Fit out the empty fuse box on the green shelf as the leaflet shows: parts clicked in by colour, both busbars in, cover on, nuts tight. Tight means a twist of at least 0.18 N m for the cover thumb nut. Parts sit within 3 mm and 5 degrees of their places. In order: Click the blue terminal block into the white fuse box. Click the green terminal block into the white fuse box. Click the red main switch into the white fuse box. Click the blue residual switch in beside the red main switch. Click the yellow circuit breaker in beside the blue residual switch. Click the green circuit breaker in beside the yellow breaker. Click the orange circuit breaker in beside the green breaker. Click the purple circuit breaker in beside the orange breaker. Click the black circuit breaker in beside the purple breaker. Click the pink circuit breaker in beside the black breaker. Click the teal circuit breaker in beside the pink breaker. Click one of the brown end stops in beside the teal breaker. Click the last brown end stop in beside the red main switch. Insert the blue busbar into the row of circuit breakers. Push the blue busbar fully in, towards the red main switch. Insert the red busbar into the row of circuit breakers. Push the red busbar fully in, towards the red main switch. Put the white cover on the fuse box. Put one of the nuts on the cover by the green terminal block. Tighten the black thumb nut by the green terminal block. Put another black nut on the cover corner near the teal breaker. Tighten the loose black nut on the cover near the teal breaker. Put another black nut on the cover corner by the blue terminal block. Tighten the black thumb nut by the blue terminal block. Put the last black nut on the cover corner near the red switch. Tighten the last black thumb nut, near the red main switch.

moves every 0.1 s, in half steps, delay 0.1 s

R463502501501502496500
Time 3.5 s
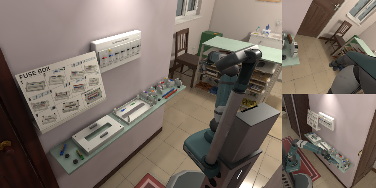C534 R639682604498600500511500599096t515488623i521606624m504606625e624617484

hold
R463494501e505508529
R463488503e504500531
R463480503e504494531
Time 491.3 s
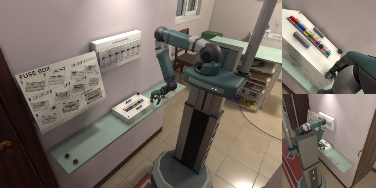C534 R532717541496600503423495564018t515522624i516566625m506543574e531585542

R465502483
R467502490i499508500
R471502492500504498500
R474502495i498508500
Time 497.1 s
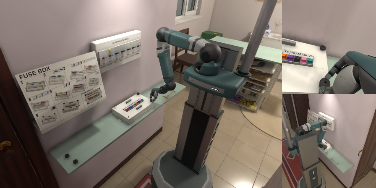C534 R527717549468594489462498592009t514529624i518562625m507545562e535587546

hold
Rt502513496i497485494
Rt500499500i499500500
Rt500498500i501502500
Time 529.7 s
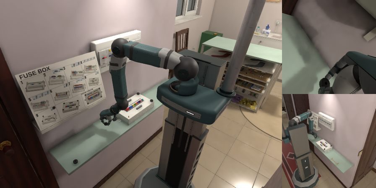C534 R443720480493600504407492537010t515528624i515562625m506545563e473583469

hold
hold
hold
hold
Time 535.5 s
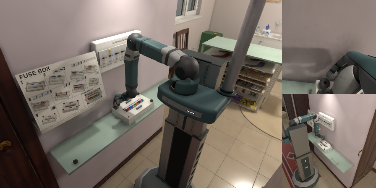C534 R455716524466594492459493591021t515522624i515572625m506544573e490583495

R474500477527454465500
R474500475527454466500
R484502468517466473500
R490504466508482481500
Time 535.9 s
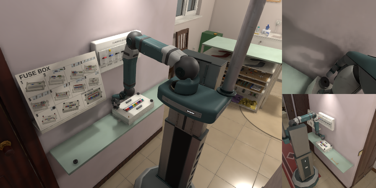C534 R455716524489599501432491573021t515522624i515572625m506544574e489580493

R497502471502494488500
R500502478501502494500
R502504480
R502504480500506498500i500495500
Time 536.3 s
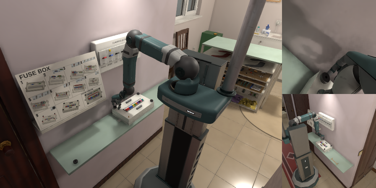C534 R458716522497600503425495566023t515522624i515576625m506544574e490579493

R501504476i500494500
R497504471i501493500
R496502467i501493500
R493502464i501493499
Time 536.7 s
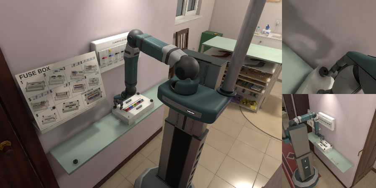C534 R462717522497600503426496568023t515521624i514575626m506544574e491578494

R487504461i501493499
R482504458502500498500i501494499
R477504459502498498500
R471502460502498498500i501499500
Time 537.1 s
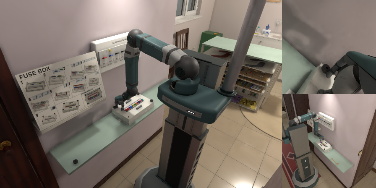C534 R464717519497600503426496567020t515521624i515569625m506544574e490578494

R467502461500498498500
R466502465500498498500i500503500
R465504471502498498500i500504500
R462504474502498498500i499505501
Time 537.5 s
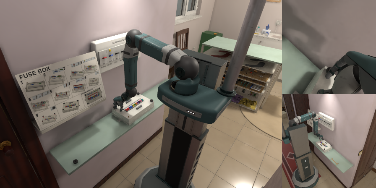C534 R462717516497600503424496565019t516522624i516566625m506544574e489578492

R461502478i499506501
R464502485i499507501
R467502490i499508501
R471502494i498509501
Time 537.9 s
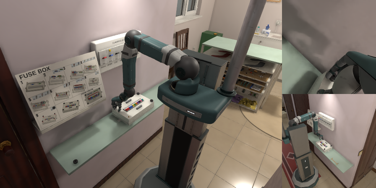C534 R458717516497600503423496563019t516522624i516567625m506544574e487578491

R474502499i498510501
R479502502502506500500i497510501
R487502504i497510501
R493502503502506498500i497505500
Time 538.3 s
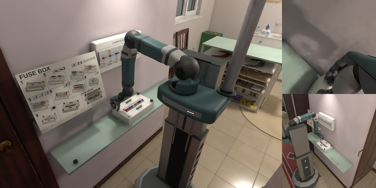C534 R456717518497600503423496564022t516522624i516574626m506544574e488579491

R497502495502506498500i498500500
R496502491500506498500i500497500
R498502487500506498500i501494500
R499502484502506498500i502493499
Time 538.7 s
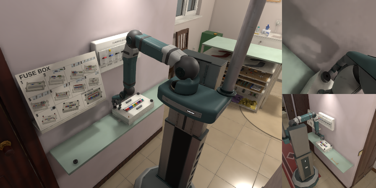C534 R458717522497600503425496566025t516522624i513579626m506544574e490579493

R498502477i502493499
R497502473i501494499
R494504468i501494499
R493504464i501493499
